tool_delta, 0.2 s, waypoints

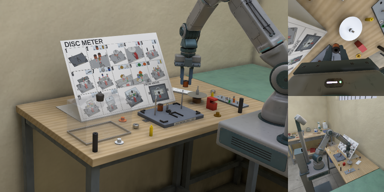R 213 523 1835, 1 100 -3, 100 -1 0, 24. Base. Camera 631, 2 31 95, 100 -5 0

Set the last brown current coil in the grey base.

R457467506500501505496 B500500500
